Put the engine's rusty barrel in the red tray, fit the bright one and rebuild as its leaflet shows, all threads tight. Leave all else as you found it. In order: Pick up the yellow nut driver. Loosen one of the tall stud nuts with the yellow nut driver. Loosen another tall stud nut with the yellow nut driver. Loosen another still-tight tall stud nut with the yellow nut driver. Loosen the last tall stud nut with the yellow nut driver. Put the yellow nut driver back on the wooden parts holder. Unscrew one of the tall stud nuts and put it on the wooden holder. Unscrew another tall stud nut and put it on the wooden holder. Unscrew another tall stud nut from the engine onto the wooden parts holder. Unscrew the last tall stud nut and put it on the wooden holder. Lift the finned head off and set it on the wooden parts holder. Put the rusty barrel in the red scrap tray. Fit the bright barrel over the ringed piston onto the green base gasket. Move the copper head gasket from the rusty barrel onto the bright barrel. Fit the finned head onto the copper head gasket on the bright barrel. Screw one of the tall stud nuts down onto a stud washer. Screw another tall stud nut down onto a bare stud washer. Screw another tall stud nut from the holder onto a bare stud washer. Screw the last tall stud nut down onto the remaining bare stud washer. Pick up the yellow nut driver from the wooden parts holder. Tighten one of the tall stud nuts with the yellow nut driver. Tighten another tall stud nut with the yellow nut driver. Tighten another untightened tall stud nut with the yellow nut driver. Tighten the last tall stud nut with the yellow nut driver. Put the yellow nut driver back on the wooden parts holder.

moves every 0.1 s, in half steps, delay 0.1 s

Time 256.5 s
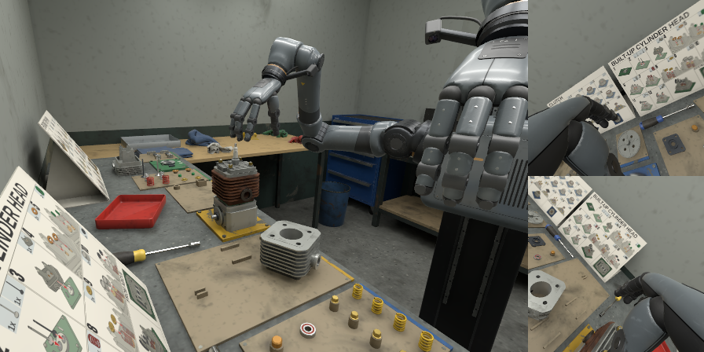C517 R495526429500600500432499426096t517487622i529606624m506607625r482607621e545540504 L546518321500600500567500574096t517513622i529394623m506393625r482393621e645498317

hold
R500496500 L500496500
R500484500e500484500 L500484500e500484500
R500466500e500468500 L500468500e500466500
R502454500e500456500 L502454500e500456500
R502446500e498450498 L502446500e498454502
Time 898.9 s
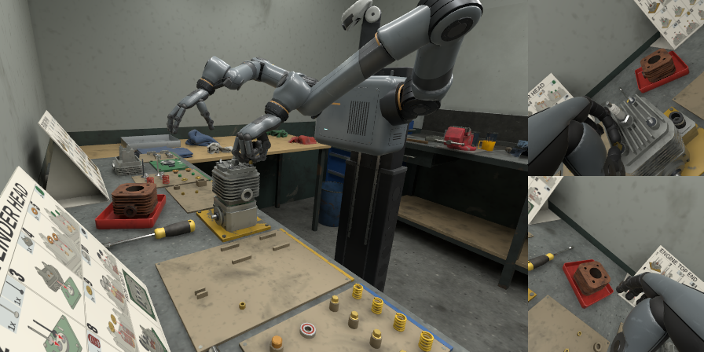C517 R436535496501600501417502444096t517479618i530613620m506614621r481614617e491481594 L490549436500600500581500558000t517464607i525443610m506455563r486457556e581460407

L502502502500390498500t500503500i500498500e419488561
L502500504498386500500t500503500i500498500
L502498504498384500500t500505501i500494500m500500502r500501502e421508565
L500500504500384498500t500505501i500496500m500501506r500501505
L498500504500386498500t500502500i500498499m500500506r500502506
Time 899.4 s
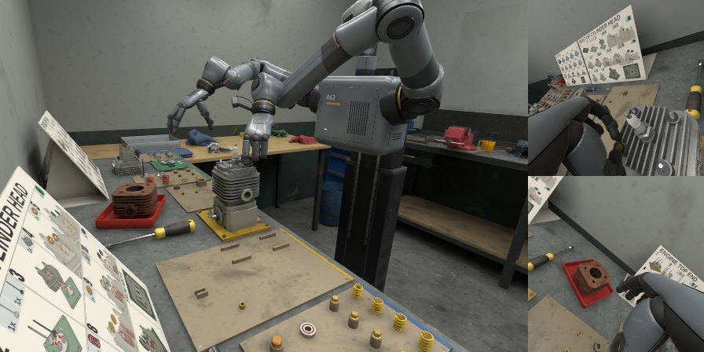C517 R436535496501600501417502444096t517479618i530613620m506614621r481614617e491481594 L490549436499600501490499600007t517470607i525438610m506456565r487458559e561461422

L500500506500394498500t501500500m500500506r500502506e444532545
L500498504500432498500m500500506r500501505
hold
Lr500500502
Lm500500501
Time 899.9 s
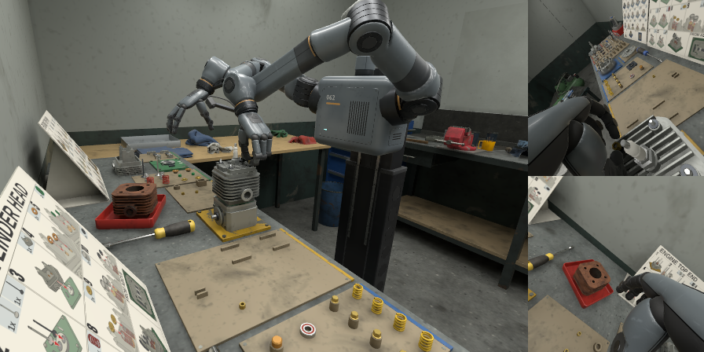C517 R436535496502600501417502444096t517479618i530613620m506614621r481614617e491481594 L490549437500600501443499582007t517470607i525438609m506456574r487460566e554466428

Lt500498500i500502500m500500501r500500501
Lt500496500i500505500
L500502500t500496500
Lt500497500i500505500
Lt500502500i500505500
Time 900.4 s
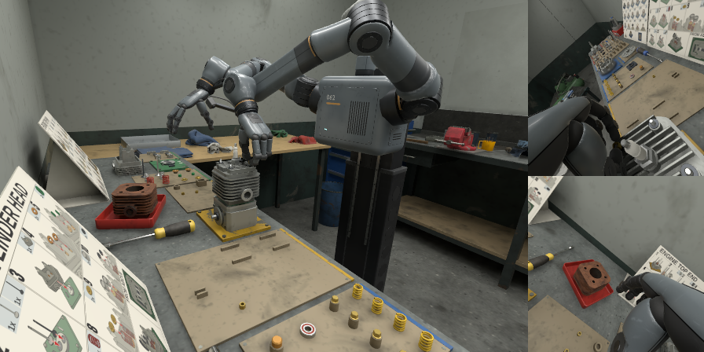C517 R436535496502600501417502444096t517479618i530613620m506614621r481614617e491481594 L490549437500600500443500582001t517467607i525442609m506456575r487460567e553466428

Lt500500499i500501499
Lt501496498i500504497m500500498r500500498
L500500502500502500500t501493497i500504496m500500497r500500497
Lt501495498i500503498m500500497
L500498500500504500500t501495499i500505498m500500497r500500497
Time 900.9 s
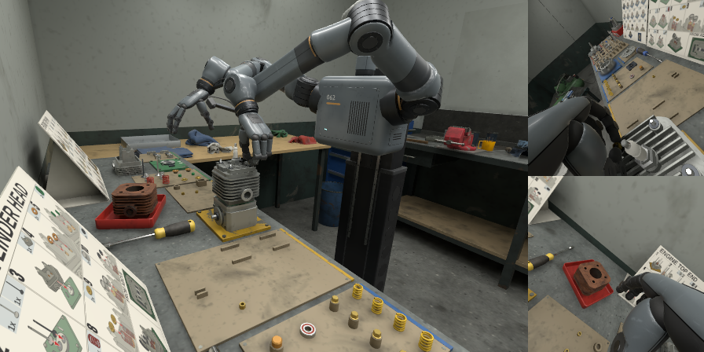C517 R436535496502600501417502444096t517479618i530613620m506614621r481614617e491481594 L490549437500600500444500583000t518466606i525444608m506456572r487460564e554466428

L502500500500512500500m500500497r500500497
L502500498500550500500m500500497r500500497
L502500496500590500500t500495498i499506497m500500497r500500497
L502500496500608502500t500493498i499507497m500500497r500500497e557468457
L502500496500612502500t501493497i500508496m500500497
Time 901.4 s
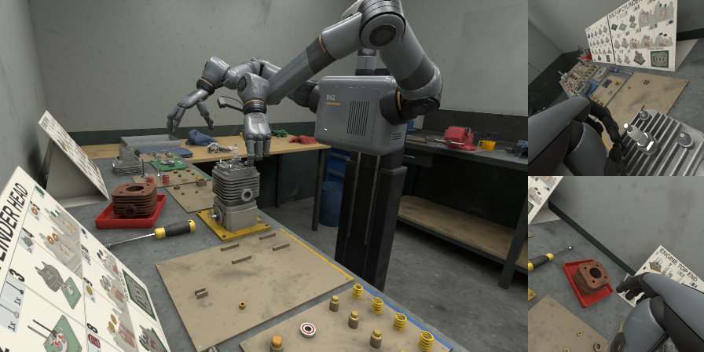C517 R436535496502600501417502444096t517479618i530613620m506614621r481614617e491481594 L490549436500600500498500600000t517466607i525444609m506456567r487460559e562461422

L500500496500612500500t501492497i499509495m500500497r500499498e574484444
L500502496500612500500t501491496m500500497
L498502498500612502500t501490496i499510494m500499498r500499499e583508439
L500502498500606502500t502490496r500499499
L502500498500566502500
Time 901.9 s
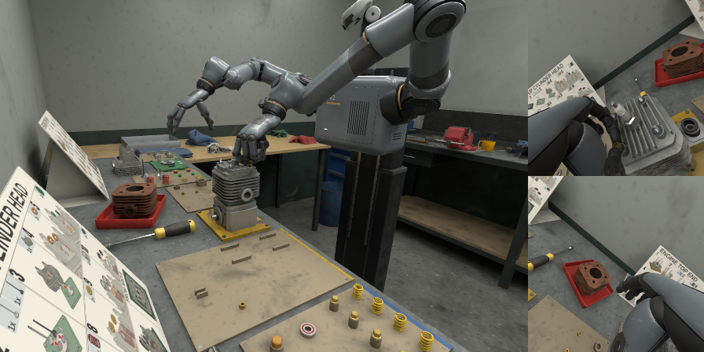C517 R436535496502600501417502444096t517479618i530613620m506614621r481614617e491481594 L489549436500600500585500552000t516465607i525444609m506455563r487458557e582461406

L502502498500524500500
L502502500
hold
L500500500500500500500
hold
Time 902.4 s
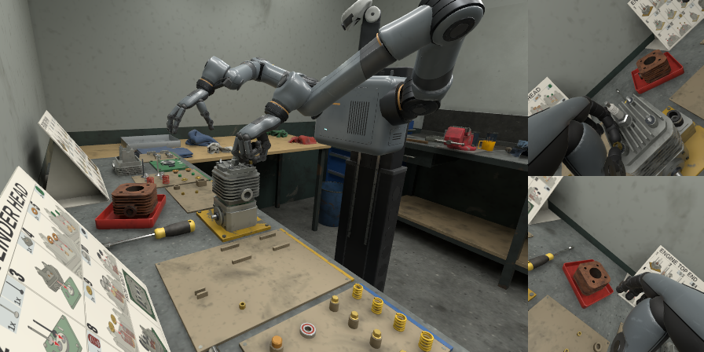C517 R436535496502600501417502444096t517479618i530613620m506614621r481614617e491481594 L489549436500600499590500543000t517465607i525444610m506455563r487458557e584462405

hold
hold
L502500500500494500500t501492497i499510494r500499500
L504502498502482500500t501497499i500504498
L504502498502446500500t500501500i500499500r500501500
L504502500502408500500r500501500e437486543
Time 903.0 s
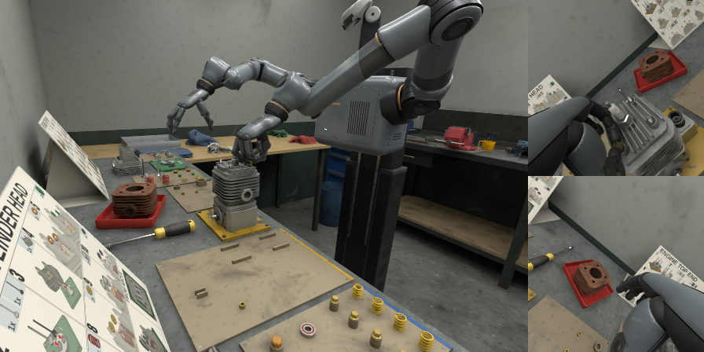C517 R436535496502600501417502444096t517479618i530613620m506614621r481614617e491481594 L489549436500600500585500552000t517465607i525443610m506455563r486457557e581461406

L504502502500390500500t500502500i500498500
L502500504498388498500t500503500i500498500e417496565
L500500504498388498500t500505500i500495500m500500501
L500498506500388498500m500501505r500501505e427518560
L500500504500386498500i500497499m500500506
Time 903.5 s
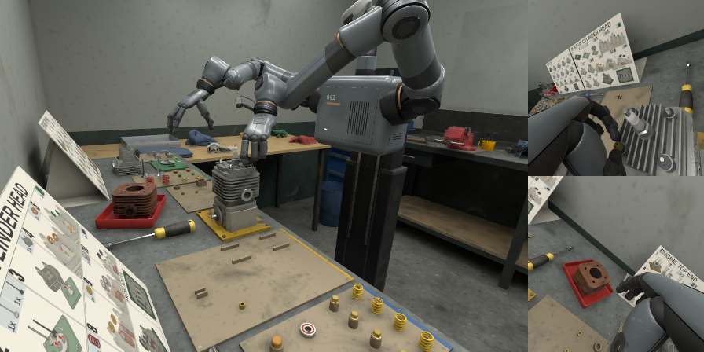C517 R436535496502600501417502444096t517479618i530613620m506614621r481614617e491481594 L490549436500600501501499600006t517470607i525439610m506455564r487458557e561462422

L500498504500394498500t501500500m500500506r500501505e444526551
L500500504500434498500m500500506r500500505
Lr500500505
Lt500499500m500501503
L502498500500500500500m500501502
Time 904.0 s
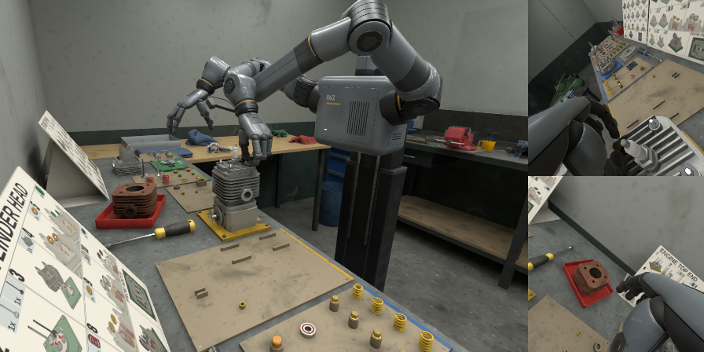C517 R436536496502600501417502444096t517479618i530613620m506614621r481614617e491481594 L490549437500600500443500582007t517470607i525437609m506456573r487460566e553466429

Lt500498500i500503500
Lt500496500i500505500
L498500500
Lt500497500i500505500
Lt500498500i500505500
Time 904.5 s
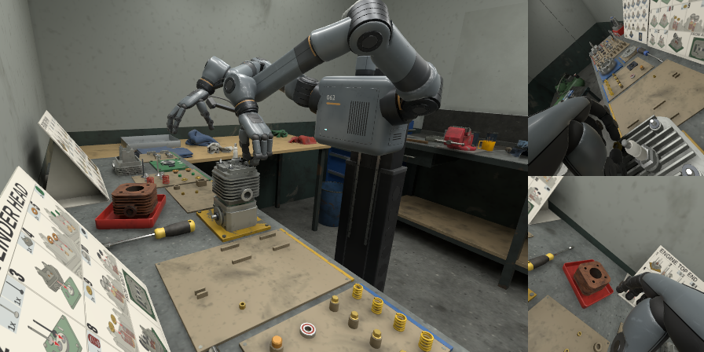C517 R436535496502600501417502444096t517479618i530613620m506614621r481614617e491481594 L490549437500600500443500582002t517467607i525441609m506457575r487459567e553466429

Lt500502500i500505500
Lt500500499i500501499
L500502500500502500500t501495497i500504496m500500498r500500498
Lt501490496i499507495m500500497r500500497
L500500500500504500500m500500497
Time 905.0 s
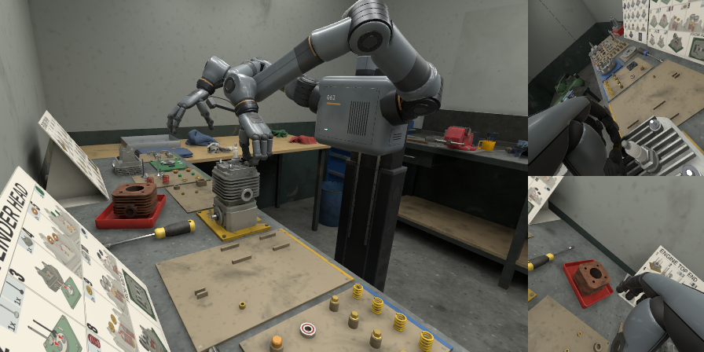C517 R436535496502600501417502444096t517479618i530613620m506614621r481614617e491481594 L490549437500600500444500583000t517466607i525445608m506457574r487459565e553466429

L500500500500512500500t501491497i499509496m500500497r500500497
L500500498500550500500t502491497i499509495m500500497r500500497e521478488
L502500496500590500500i499510495m500500497
L502500496500608502500i499510494m500500497r500500497
L500500496500612502500e568474448
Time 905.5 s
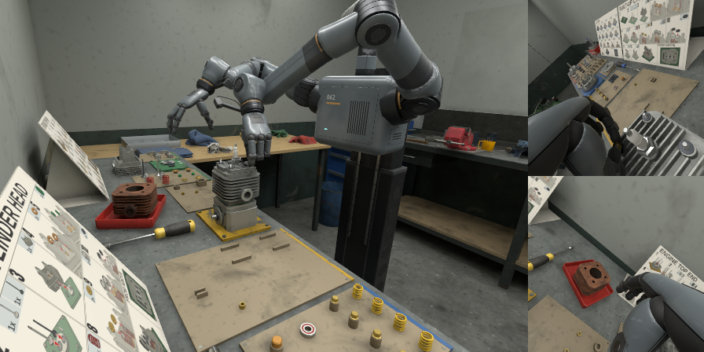C517 R436535497502600501417502444096t517479618i530613620m506614621r481614617e491481594 L490549436500600500488500599000t517465607i525445609m506456569r487459561e562460422

L500500496500612500500m500500497r500499497
L500500496500612500500e579496439
L500502496500612500500
L500502498500606502500m500499498r500499498e576516446
L502500498500566502500
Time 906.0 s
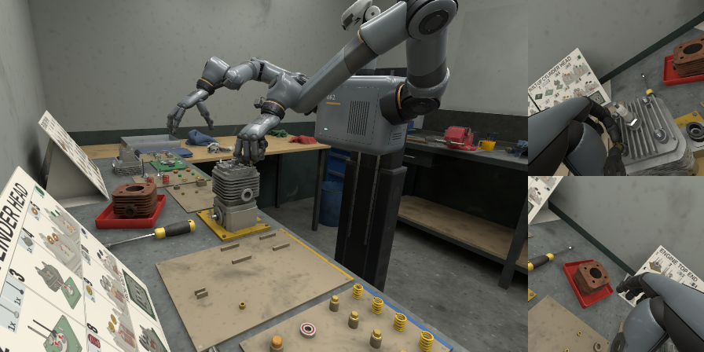C517 R436535496502600501417502444096t517479618i530613620m506614621r481614617e491481594 L489549436500600499580500560000t517465607i525445609m506456565r487458558e582460407

hold
L502502498502502500500
hold
hold
L502502498500496500500t501494497i499508495
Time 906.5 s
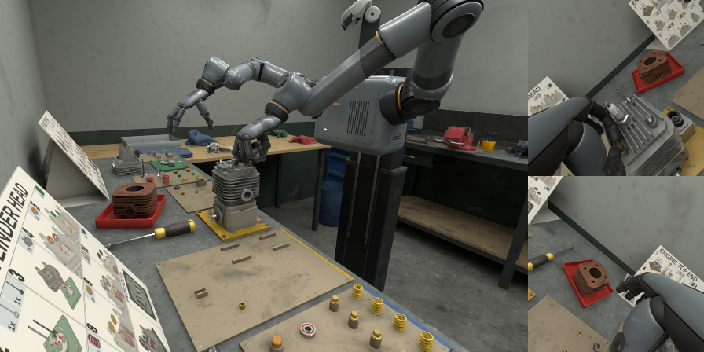C517 R436535496502600501417502444096t517479618i530613620m506614621r481614617e491481594 L489549436500600500590500543000t517464607i525444609m506455564r486458556e584460406

L502502498500484500500t501498499i500503498
L504502500500446498500t500501500i500499500
L504502500500408498500t500501500e436486548
L504500502500390500500t500502500i500498500
L502500504500386500500t500503500i500498500e419496565
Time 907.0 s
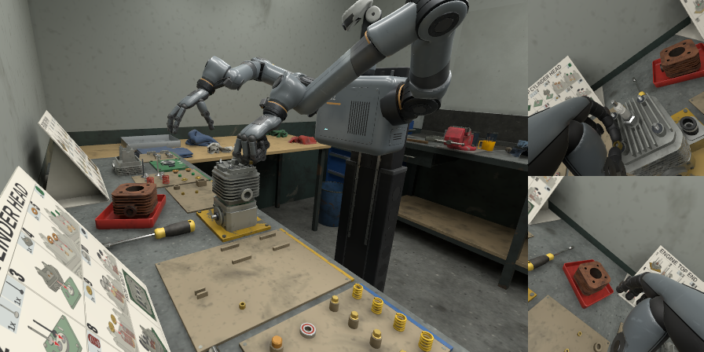C517 R436535496501600501417502444096t517479618i530613620m506614621r481614617e491481594 L490549435500600501560500580000t517466607i525443610m506455564r486458556e573459414

L500500504500386498500t500505500i500494499m500500502r500501502
L500498504498386498500t500505500m500501505r500501505
L500500504498386498500i500497500m500501507r500501505e434530554
L499500506500394498500t500500501m500501507r500501506
L500500506500434498500m500500505r500501505
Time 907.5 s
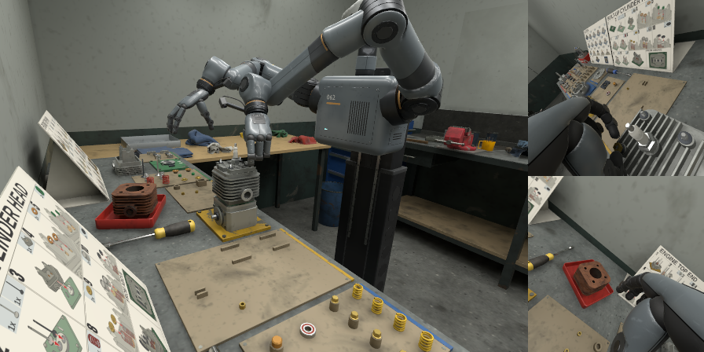C517 R436536496502600501417502444096t517479618i530613620m506614621r481614617e491481594 L490549436499600500460500592008t517472607i525437609m506457570r487459561e555464428

Lm500500503r500501504
L502498500m500499502r500500503
L502498500500500500500
hold
L498500500
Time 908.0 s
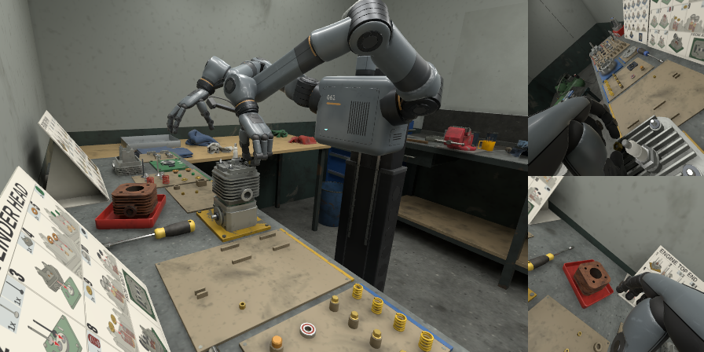C517 R436535496501600501417502444096t517479618i530613620m506614621r481614617e491481594 L490549437500600500443500582007t517470608i525437609m506456575r487460567e553465429

Lt500496500i499506500
L498500500
Lt500496500i499506500
Lt500497499i499506499
Lt501501499i500502499
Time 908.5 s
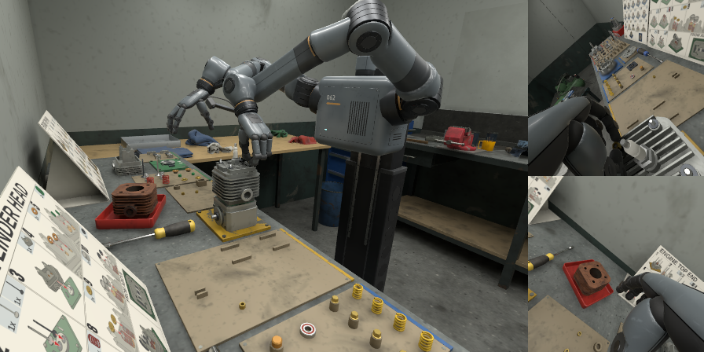C517 R436535496502600501417502444096t517479618i530613620m506614621r481614617e491481594 L490549437500600500443500582001t517467608i525443610m506456575r487460567e553466429

Lt501498498i500504497m500500498r500500498
L500500502500502500500t501494497i499507495m500500497r500500497
L500500502i500506496m500500497
L500500502500502500500t501496498i500505497m500500497r500500497
L500500502500504500500m500500497r500500497
L500500500500530500500t501498499m500500497r500500497
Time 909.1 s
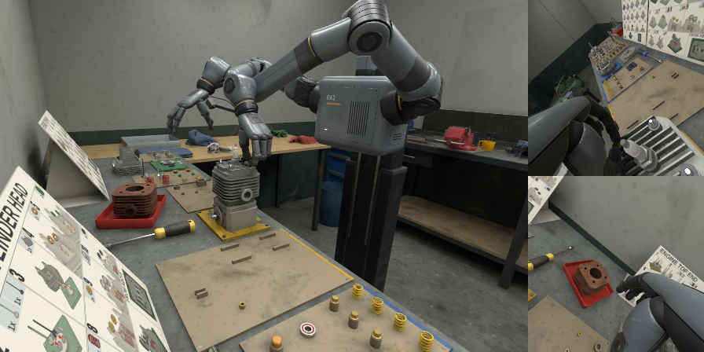C517 R436535496502600501417502444096t517479618i530613620m506614621r481614617e491481594 L490549437500600500444500583000t517466607i525444609m506456571r487460563e553466429

L500500498500572500500t501497499m500500497r500500497e534472477
L500500498500602502500t501495498i500507496m500500497
L502498496500612502500t501494498m500500497r500499497e564468452
L500500496500612500500t501493497i499508495m500500497
L500500496500612500500m500500497r500499498
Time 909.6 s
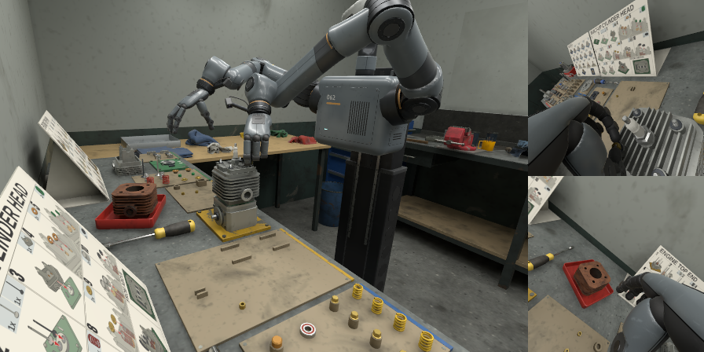C517 R436535496502600501417502444096t517479618i530613620m506614621r481614617e491481594 L490549436500600500519500598000t517466607i525444609m506456566r487459558e567459418

L500500498500612500500t501491497i499510494m500499498r500499499e583502435
L498500498500612502500r500499499
L500500498500588502500r500499499e563512457
L502500498500542500500
L502500498500510500500
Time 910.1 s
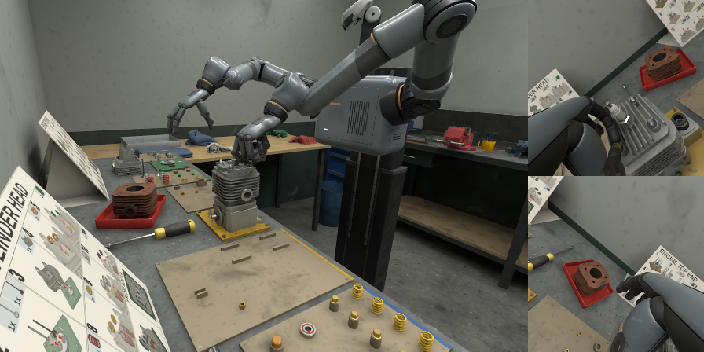C517 R436535496502600501417502444096t517479618i530613620m506614621r481614617e491481594 L489549436500600499590500544000t517465607i525444609m506455563r486457556e583460406

L502500498502500500500
Lt501494497i499510494
Lt501495498i499509495
L502502498500496500500t501497499i500505498
L502502498500494500500t500499500i500500499
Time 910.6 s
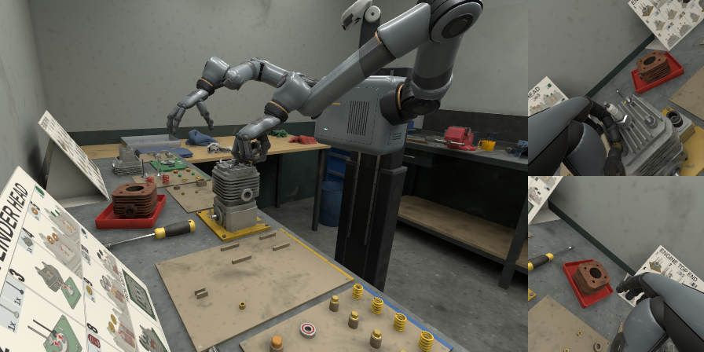C517 R436536496502600501417502444096t517479618i530613620m506614621r481614617e491481594 L489549436500600500590500543000t517466607i525444609m506455563r486457556e584460406

L504502498500468500500t500501500i500499500
L504502498500426500500t500502500i500498500e451488536
L502500500500398500500t500503500i500498500
L500498504500388498500t500503500i500497500e419492563
L500498506500386498500t500504500i500497500
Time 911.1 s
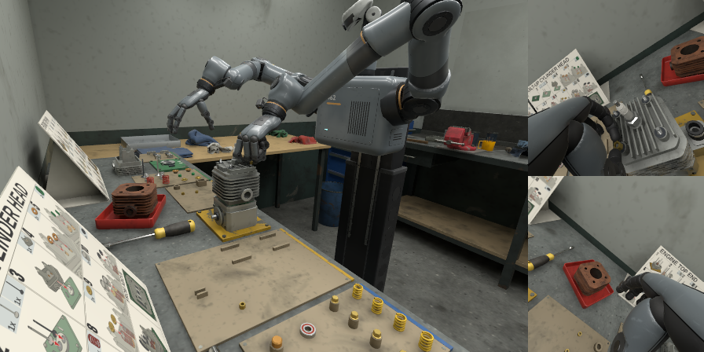C517 R436535496501600501417502444096t517479618i530613620m506614621r481614617e491481594 L490549435500600501551499586004t517468607i525441609m506455563r486457556e570459416

L500498506498386498500t500502500i500496500m500501502r500501502e423514563
L502500506498388498500t501500500m500501505r500501505
L500500506500388498500m500500506r500503506
L500500506500412498500m500500506r500502506e457530536
L500500504500458498500i500500499m500500506r500501505
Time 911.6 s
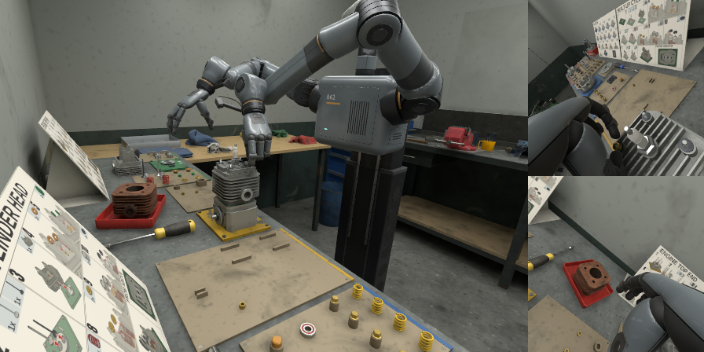C517 R436535496501600501417502444096t517479618i530613620m506614621r481614617e491481594 L490549437500600500452500588007t517470607i525437610m506456569r487460562e554465428

L500500500500490500500m500501505r500500504
Lt500500501
L502498500500500500500
L500500500t500496500i500504500
L498500500
